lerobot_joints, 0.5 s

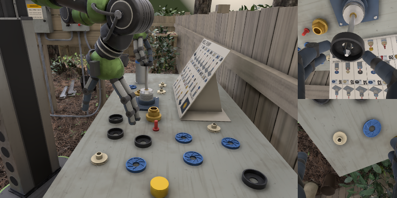R joints 0 39 37 0 -116 0, 600 -221 145, 0 0 -100, 100 0 0, 126, tips 0 -75 146, 12 74 147, -12 74 147. L joints -17 0 102 -39 -94 -69, 528 165 200, 36 -8 -93, -2 100 -9, 53, tips 0 32 145, 12 -33 148, -12 -42 147. Torso joints 816. Base. Camera 887 -604 365, -39 84 -37, 91 42 1
{"right_j1.pos": 0.0, "right_j2.pos": 39.1, "right_j3.pos": 36.7, "right_j4.pos": 0.0, "right_j5.pos": -115.7, "right_j6.pos": 0.0, "right_grip.pos": 100, "right_thumb_x.pos": 0.0, "right_thumb_y.pos": -74.8, "right_thumb_z.pos": 145.6, "right_index_x.pos": 11.5, "right_index_y.pos": 73.6, "right_index_z.pos": 146.7, "right_middle_x.pos": -11.5, "right_middle_y.pos": 73.6, "right_middle_z.pos": 146.7, "left_j1.pos": -16.5, "left_j2.pos": -0.1, "left_j3.pos": 101.6, "left_j4.pos": -39.3, "left_j5.pos": -93.7, "left_j6.pos": -69.1, "left_grip.pos": 42, "left_thumb_x.pos": 0.0, "left_thumb_y.pos": 32.3, "left_thumb_z.pos": 145.3, "left_index_x.pos": 11.5, "left_index_y.pos": -33.3, "left_index_z.pos": 147.8, "left_middle_x.pos": -11.5, "left_middle_y.pos": -41.8, "left_middle_z.pos": 146.5, "t1.pos": 815.9, "forward.pos": 0.0, "left.pos": 0.0, "turn_left.pos": 0.0}

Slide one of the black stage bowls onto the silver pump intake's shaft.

{"right_j1.pos": 0.0, "right_j2.pos": 39.1, "right_j3.pos": 36.6, "right_j4.pos": 0.0, "right_j5.pos": -115.7, "right_j6.pos": 0.0, "right_grip.pos": 100, "right_thumb_x.pos": 0.0, "right_thumb_y.pos": -74.8, "right_thumb_z.pos": 145.6, "right_index_x.pos": 11.5, "right_index_y.pos": 73.6, "right_index_z.pos": 146.8, "right_middle_x.pos": -11.5, "right_middle_y.pos": 73.6, "right_middle_z.pos": 146.8, "left_j1.pos": -16.5, "left_j2.pos": 0.7, "left_j3.pos": 84.4, "left_j4.pos": -39.8, "left_j5.pos": -80.9, "left_j6.pos": -58.7, "left_grip.pos": 30, "left_thumb_x.pos": 0.0, "left_thumb_y.pos": 28.7, "left_thumb_z.pos": 144.9, "left_index_x.pos": 11.5, "left_index_y.pos": -27.4, "left_index_z.pos": 147.2, "left_middle_x.pos": -11.5, "left_middle_y.pos": -42.1, "left_middle_z.pos": 146.5, "t1.pos": 815.9, "forward.pos": 0.0, "left.pos": 0.0, "turn_left.pos": 0.0}
